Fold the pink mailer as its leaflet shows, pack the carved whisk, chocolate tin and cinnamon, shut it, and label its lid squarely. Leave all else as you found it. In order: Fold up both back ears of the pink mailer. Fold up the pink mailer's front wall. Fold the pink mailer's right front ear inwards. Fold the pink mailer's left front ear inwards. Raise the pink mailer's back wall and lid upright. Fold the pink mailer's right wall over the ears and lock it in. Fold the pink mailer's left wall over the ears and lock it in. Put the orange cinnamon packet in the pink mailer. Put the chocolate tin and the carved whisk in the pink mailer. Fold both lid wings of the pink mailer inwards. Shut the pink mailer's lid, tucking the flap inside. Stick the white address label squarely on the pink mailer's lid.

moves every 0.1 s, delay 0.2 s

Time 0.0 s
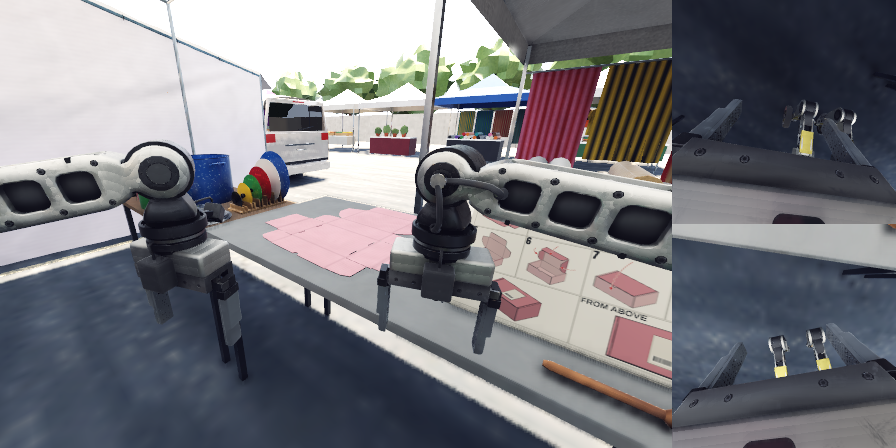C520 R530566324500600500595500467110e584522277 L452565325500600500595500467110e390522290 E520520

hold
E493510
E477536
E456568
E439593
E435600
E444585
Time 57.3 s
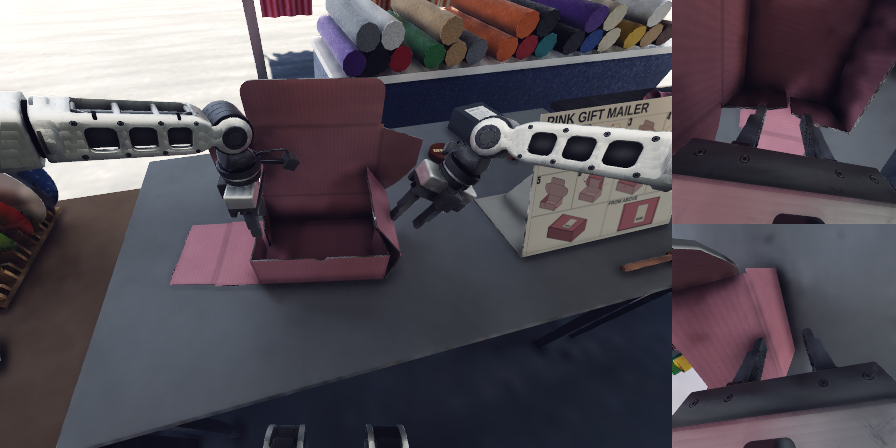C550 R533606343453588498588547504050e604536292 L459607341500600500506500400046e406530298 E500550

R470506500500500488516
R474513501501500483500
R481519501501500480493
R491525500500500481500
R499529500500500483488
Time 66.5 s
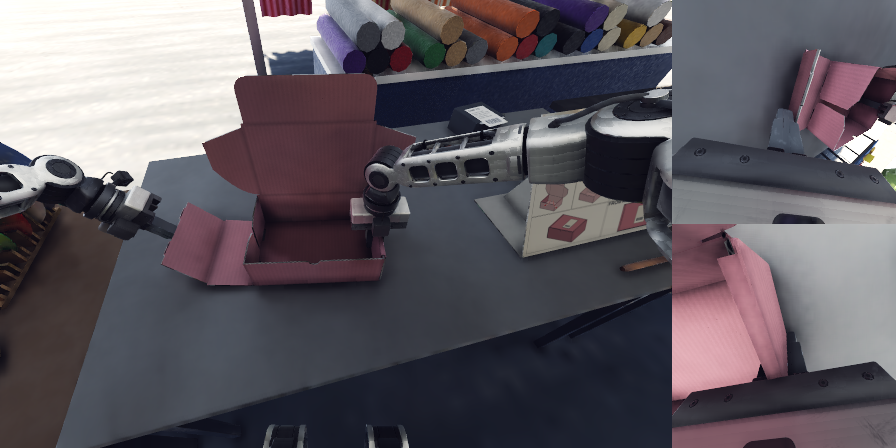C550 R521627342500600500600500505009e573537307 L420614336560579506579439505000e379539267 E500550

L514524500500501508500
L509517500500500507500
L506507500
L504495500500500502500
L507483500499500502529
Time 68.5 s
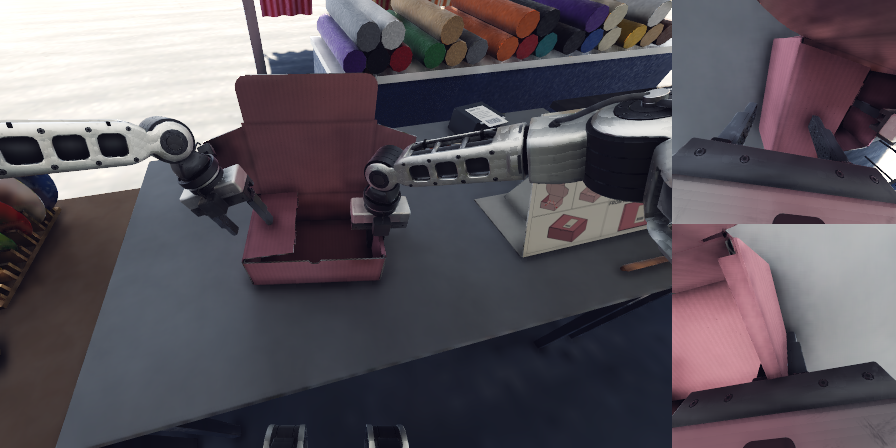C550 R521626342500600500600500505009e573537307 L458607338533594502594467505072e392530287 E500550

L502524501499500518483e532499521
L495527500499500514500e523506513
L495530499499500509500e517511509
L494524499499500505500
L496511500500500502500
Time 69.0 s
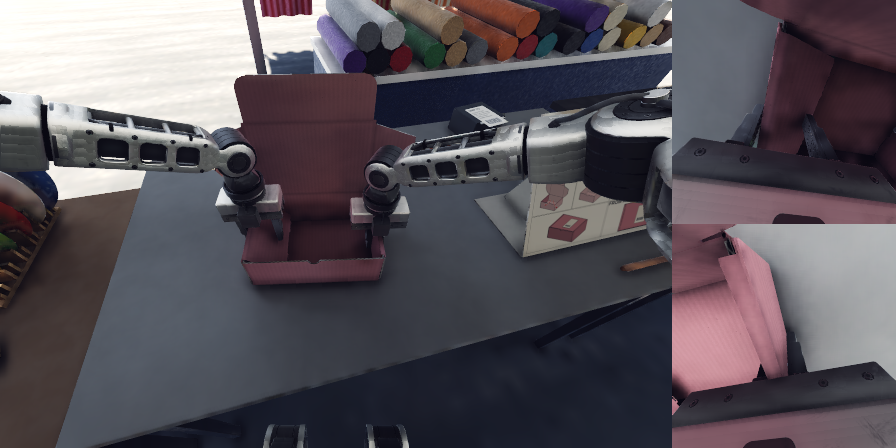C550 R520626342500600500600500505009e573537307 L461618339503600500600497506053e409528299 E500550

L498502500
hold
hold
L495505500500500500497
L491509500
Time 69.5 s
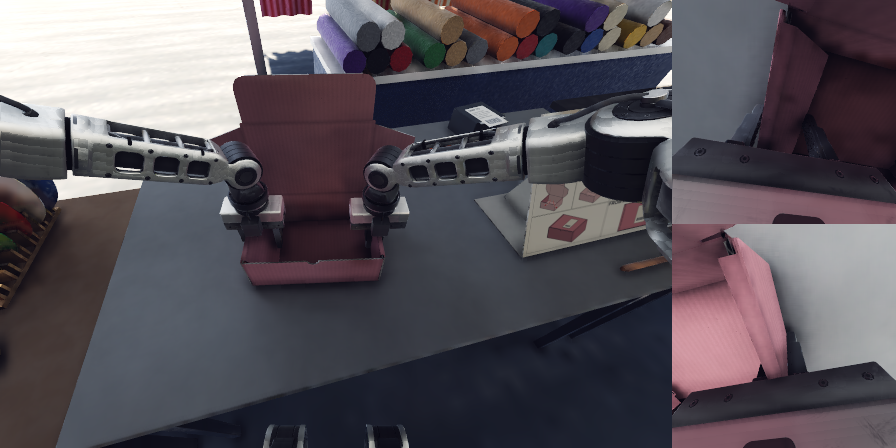C550 R520626342500600500600500506009e573537307 L460623338500600500600500506054e411531300 E500550

L492507500
L497503500500500501486
L498500500
L496500500500500500484
L495499500
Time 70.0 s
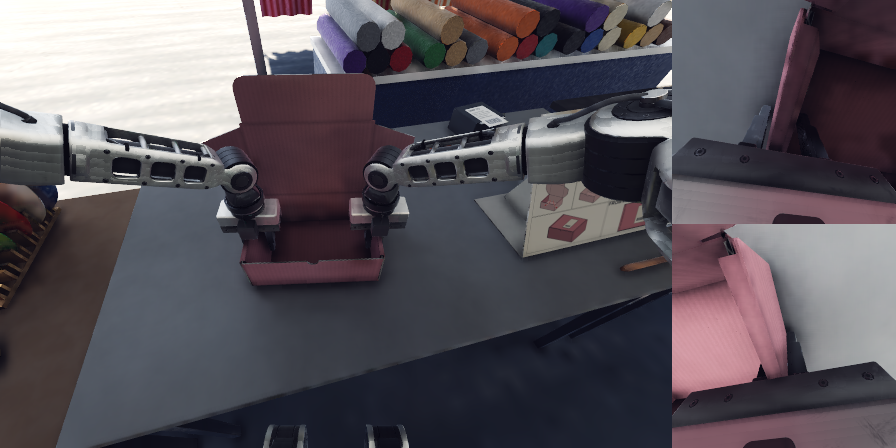C550 R520626342500600500600500506009e573537307 L458625338500600500600500506037e410532300 E500550

L495500500
L496500500
hold
L497500501500500502490
L497500501500500502490
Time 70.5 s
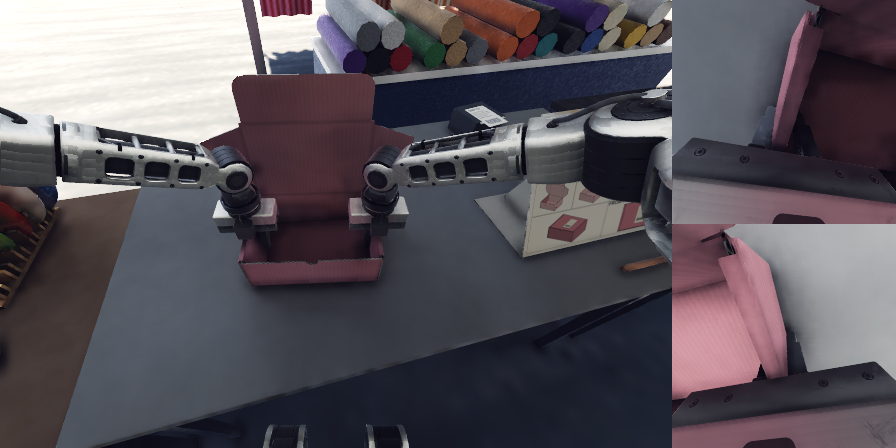C550 R519626342499600500600501506009e573537307 L457624338501600500600499506024e408532299 E500550

L499500501500500501490
L499501501500500501491
L501501500500500501494
L501501500500500501494
L502501500500500501495
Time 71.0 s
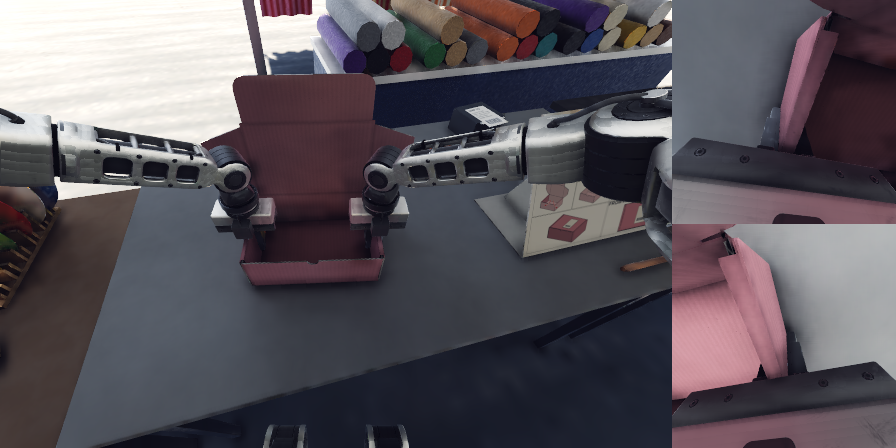C550 R520626342500600500600500506009e573537307 L456624338500600500600500506011e408532299 E500550

L502501500500500500495
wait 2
L502506500500500500506
L502512500
L501517500
L501519499499500500506
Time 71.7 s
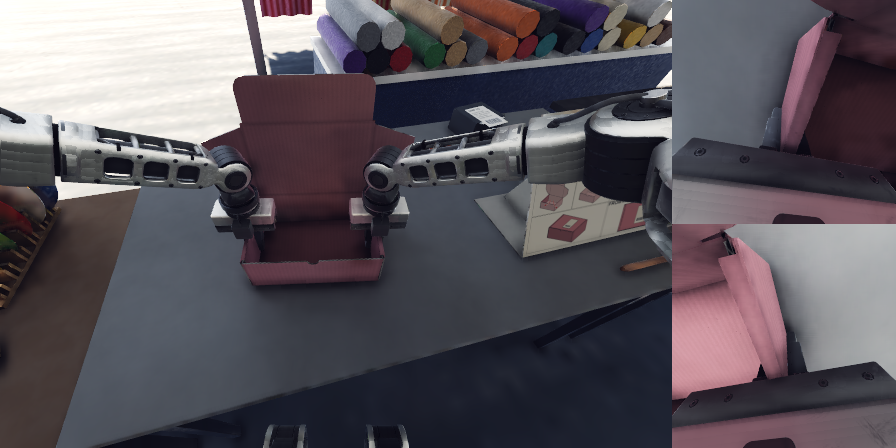C550 R520627342500600500600500506009e573537307 L455624338500600500600500506008e408532299 E500550

L501519499
L501521499
hold
L501519498
L501512498
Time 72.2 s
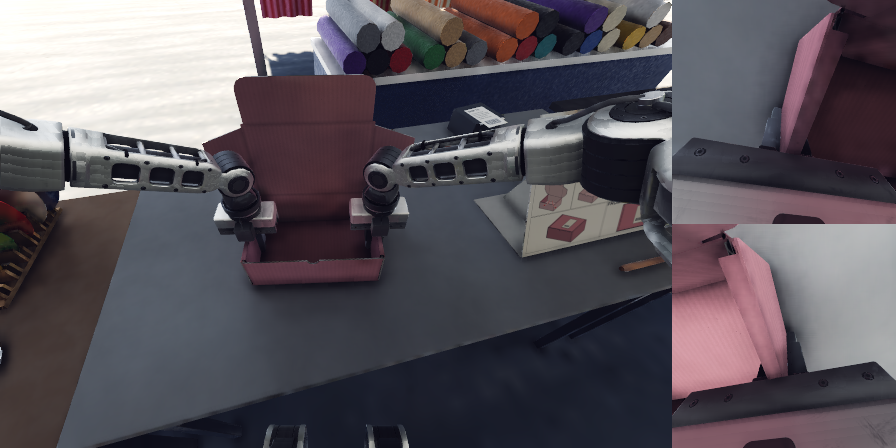C550 R520627343500600500600500505009e572537308 L455627340499600501600500505009e409534300 E500550

L501505498
L501503498e502498501
hold
hold
hold
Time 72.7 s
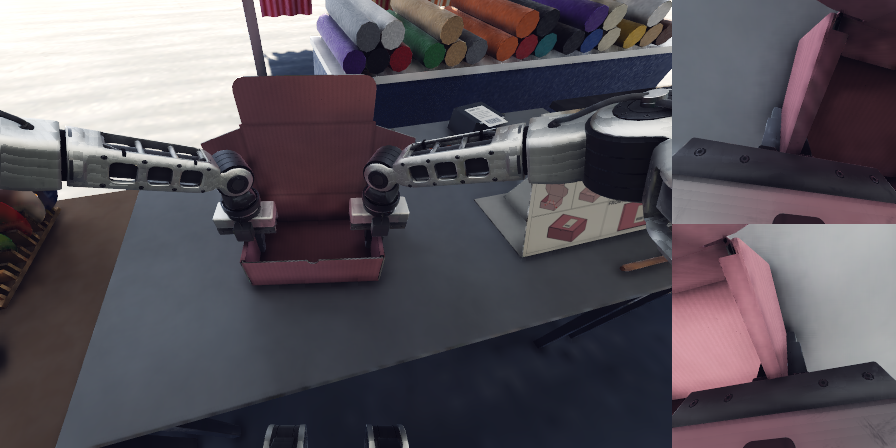C550 R520626342500600500600500505009e573537307 L455627339499600501600501505009e409533299 E500550

R500503501500500500536 L501503499499500500536
hold
hold
hold
hold
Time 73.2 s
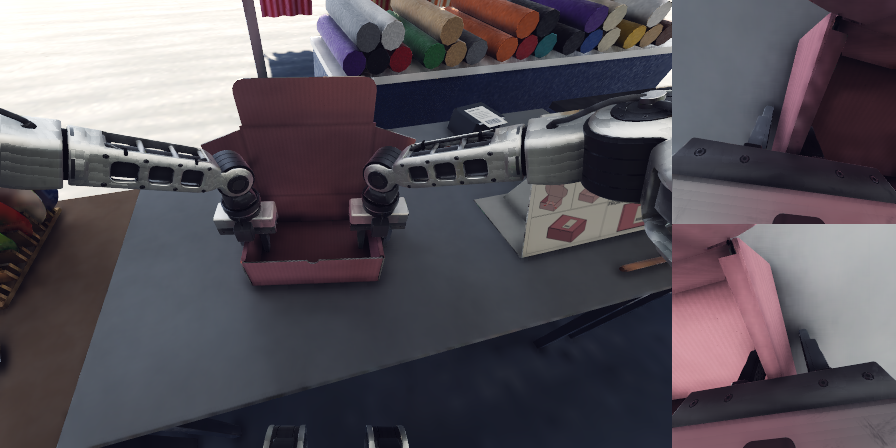C550 R520627342500600500600500505045e573537307 L455627339499600500600501505044e409533299 E500550

hold
R501490501 L501490499
R501475501 L501475499
R500456500 L501454501
R501444498 L499442499500500500503e488469492
R508443492 L493438495e484465487
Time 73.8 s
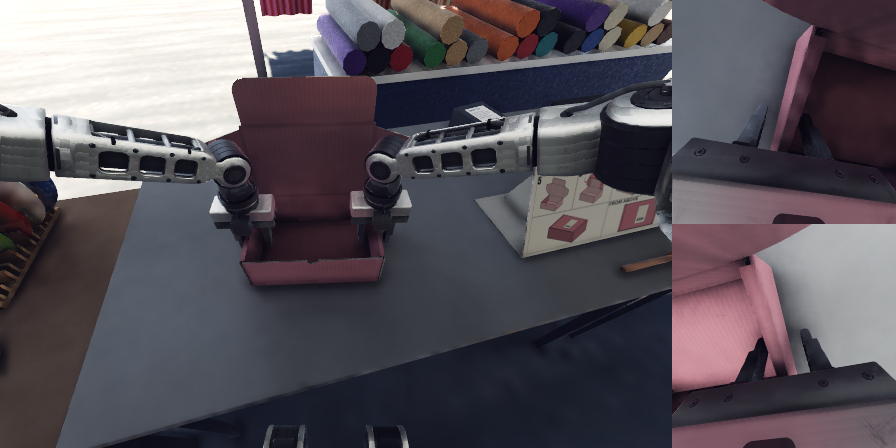C550 R520620342500600500600500505045e574534307 L455620338499600500600501505045e408530298 E500550

R517451483 L485441488500500500505e477469480
R529469470 L473448479500501500500e467477470
R540486459 L463456471500501500506e462481461
R545495454 L457460468499501500500
R544496454e547494464 L457460468499501500506
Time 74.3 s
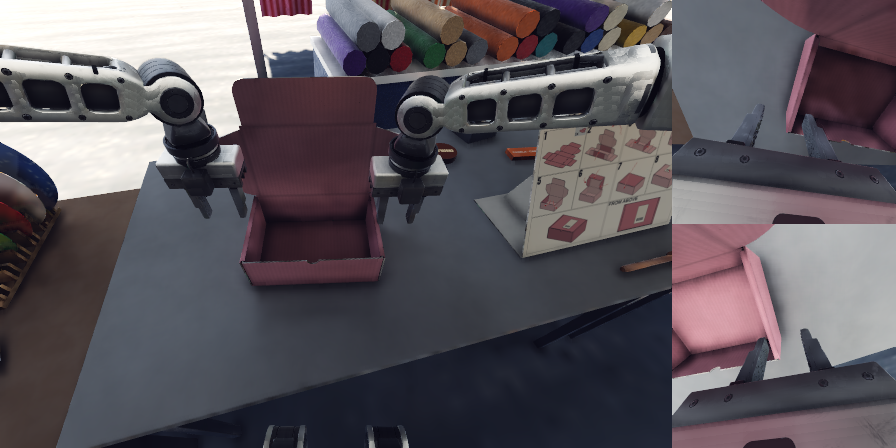C550 R529596333500600500600500505045e588519302 L447589332500600501600500504059e396515289 E500550

R538497460e539495465 L457460468499501500500
R530498469 L457460467499501500506
R517500483 L456461467499501501500
R506500494 L457462469499501501504
L463467473499501500500
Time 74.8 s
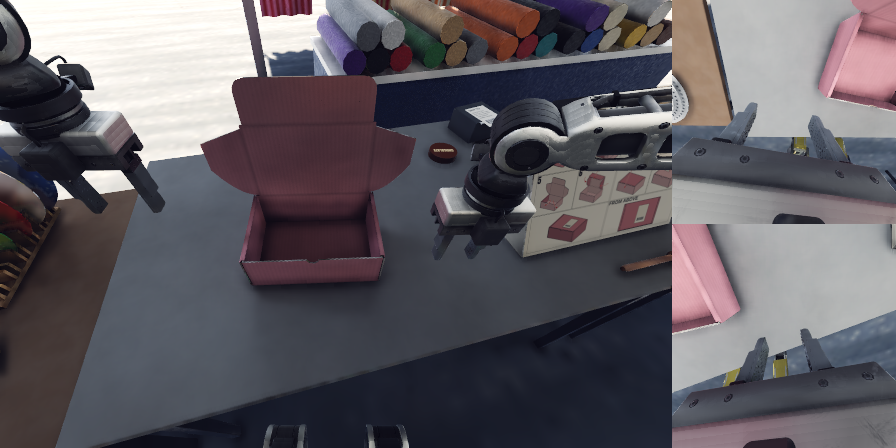C550 R549593313499600501600501505045e610516284 L424567314500600500600500503071e378512262 E500550

L471474479499501500500
L484486488
L494495496
hold
hold
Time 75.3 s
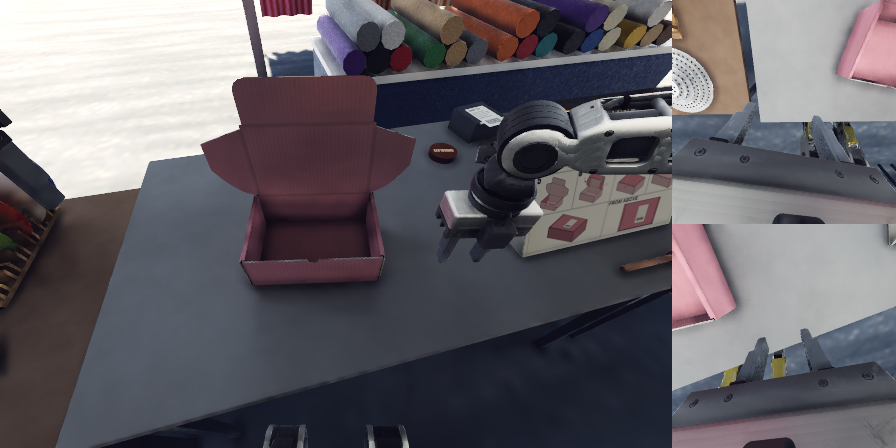C550 R549593312500600500600500505045e612516283 L410554303500600500600500501075e372519245 E500550

hold
hold
R500501500
R500501499
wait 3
B498500497
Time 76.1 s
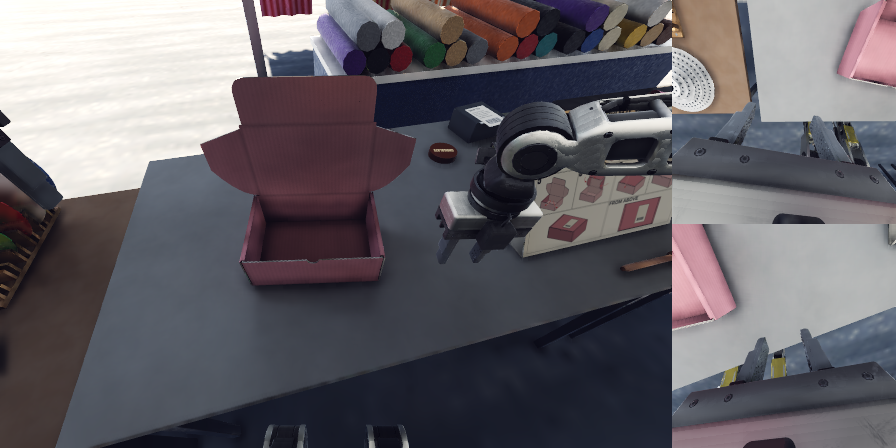C550 R549594312500600500600500505045e612516283 L410553303500600500600500501075e372519246 E500550

B491500487
B481500472
R501499498 L501499499 B471501457
B463502445
R501500499 L501500500 B456503435
B452503429
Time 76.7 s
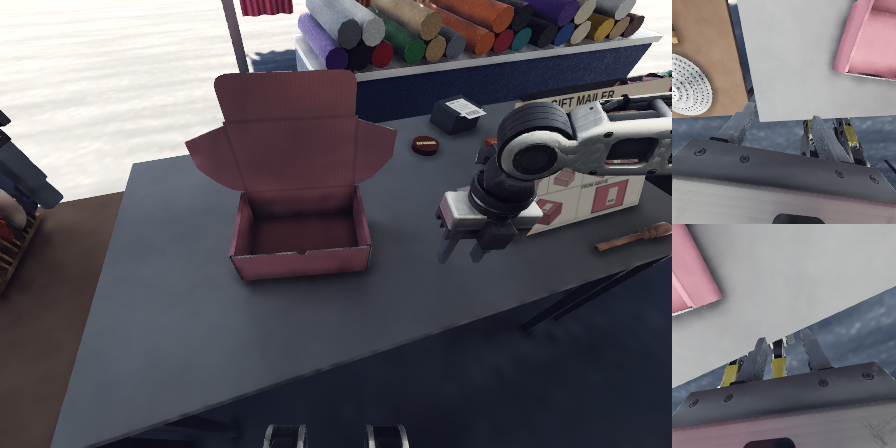C550 R550594312500600500600500505045e612516282 L410554303500600499600500501075e372519245 E500550

B450503426
L500500500500501500500 B451503426
R500500500 B454503430
B458503436
B464502446
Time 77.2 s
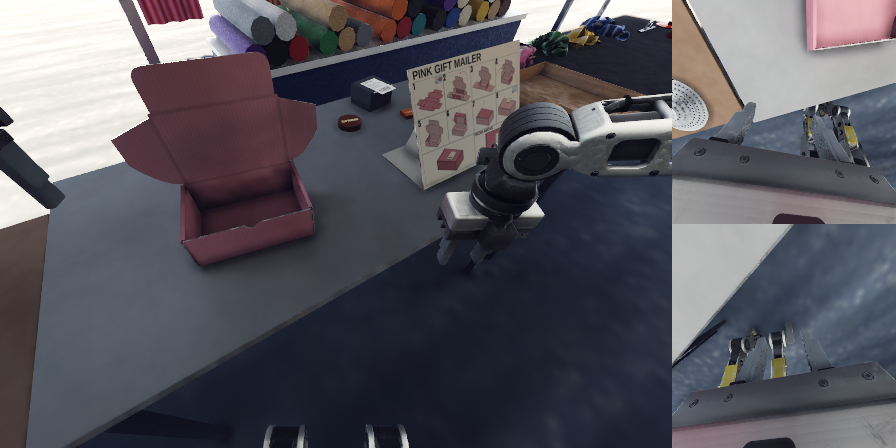C550 R550594312500600500600500505045e612517283 L410553303500600499600500501075e372519246 E500550

B472502458
R499500501 L499501500 B482501472
B492500487
R498500502 L498501500500499500500 B502500493
L499500501 B511500488
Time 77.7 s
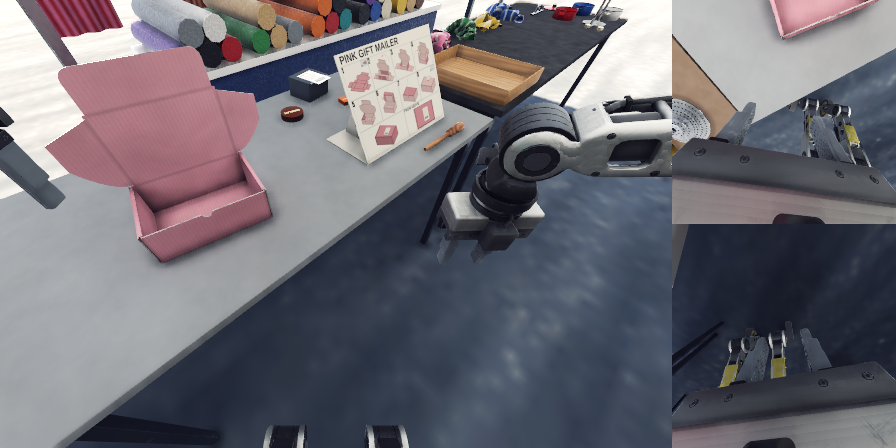C550 R550594312499600500600500505045e612517283 L410553303500600500600500500075e372519246 E500550

B520499476
R501501501 L501500502 B528499464
B536498453
R501501500 L501500501500501500500 B543498444
B549497436
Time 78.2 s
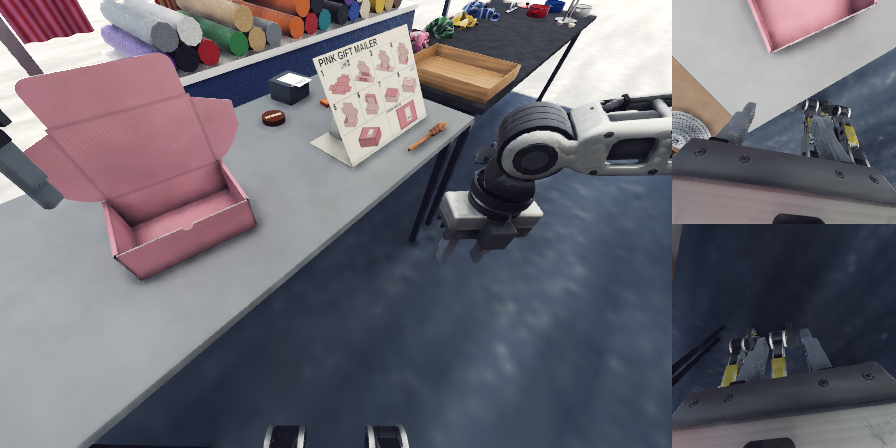C550 R549594312500600500600500505045e612516283 L410553303500600500600500501075e372519246 E500550

L501500501 B554497430
R501500500 B558496425
L501500501 B560495422
L501500501 B561495420
B561495420
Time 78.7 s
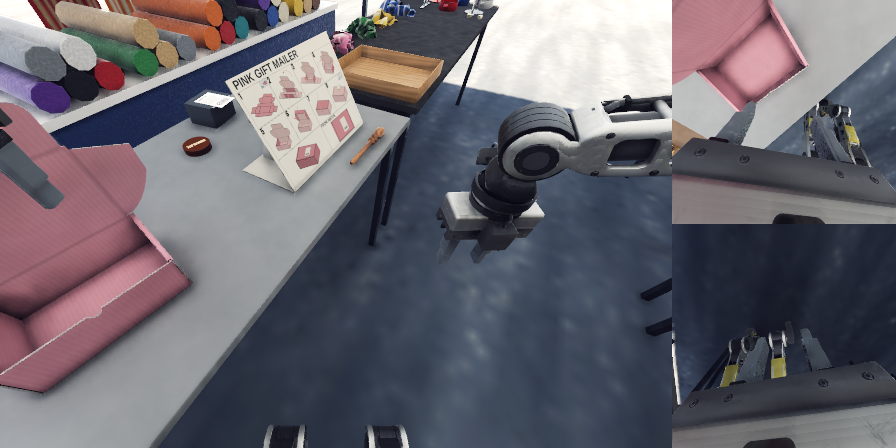C550 R550594312500600500600500505045e612517283 L410553303500600500600500500075e372519246 E500550

B560496422
B558496426
B553497431
L500500499 B548497438
B541498446
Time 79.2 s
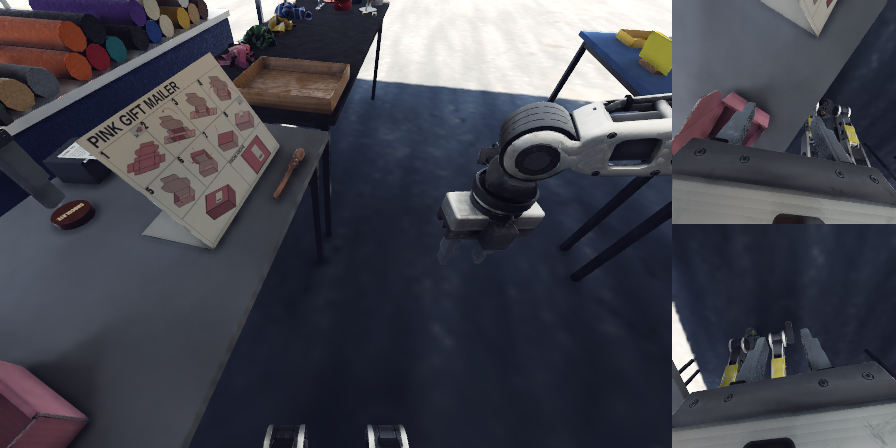C550 R550594312500600500600500505045e612516282 L410554303500600499600500500075e372519246 E500550

B534498455
B527499465
R499500500 B518500477
R499500500 L499500499 B509500488
L498500497 B505500497
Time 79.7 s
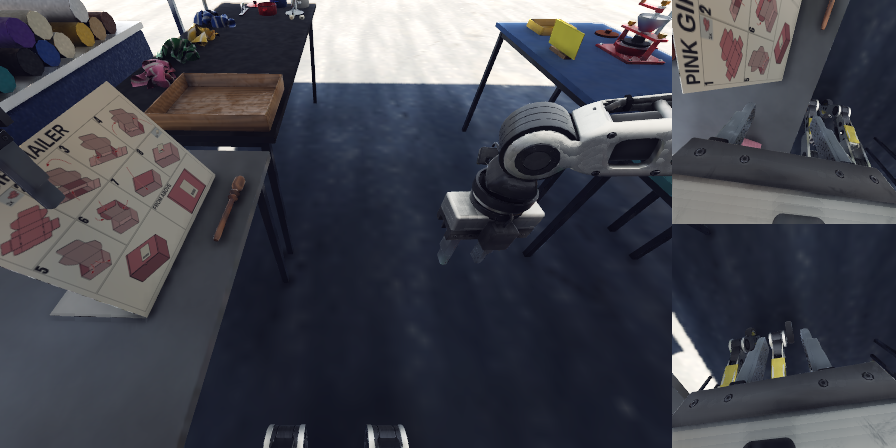C550 R550594312500600500600500505045e612516282 L410554303500600499600500500075e372519246 E500550

B511500502
B522500503
L500501503500499500500 B534500503
R500501502 B544500504
B552501505
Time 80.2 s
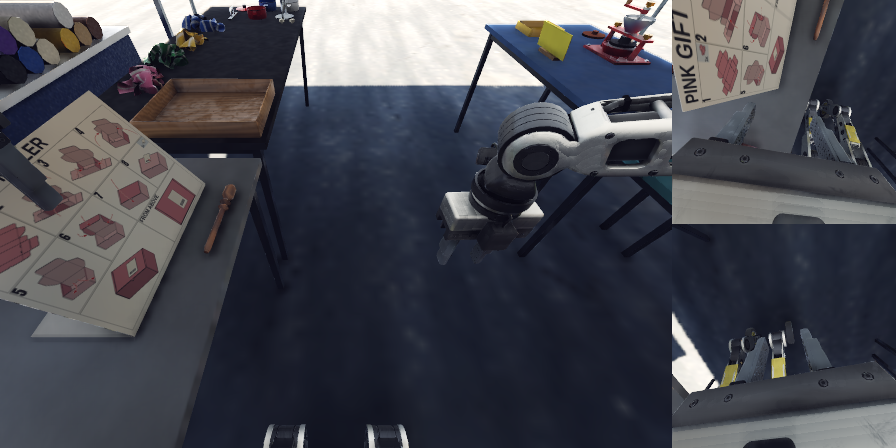C550 R550594312500600500600500505045e612517283 L410554303500600500600500500075e372519246 E500550

B558501506
B563500507
B567500507
B568500507
B567501507
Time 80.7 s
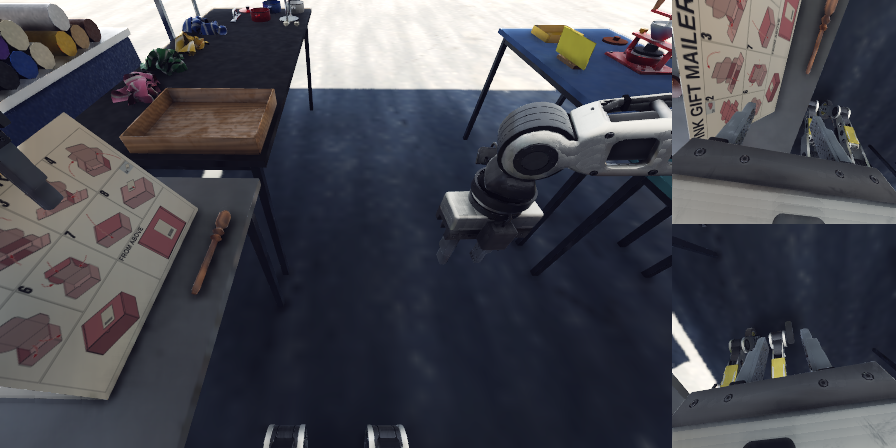C550 R550594312500600500600500505045e612517283 L410554303500600500600500501075e372519246 E500550

B565501507
B560501506
B554500505
B546500505
B537500504
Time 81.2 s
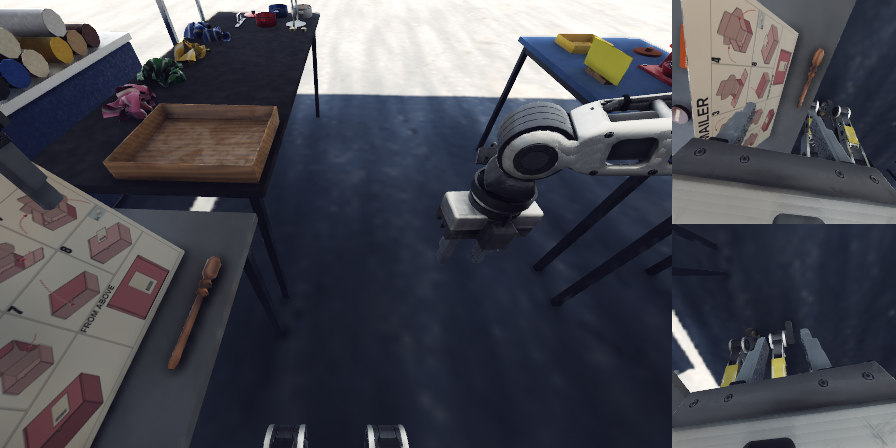C550 R550594312500600500600500505045e612516282 L410554303500600500600500501075e372519245 E500550

B527500503
B516500502
hold
hold
L485498496501501501500 B500500500
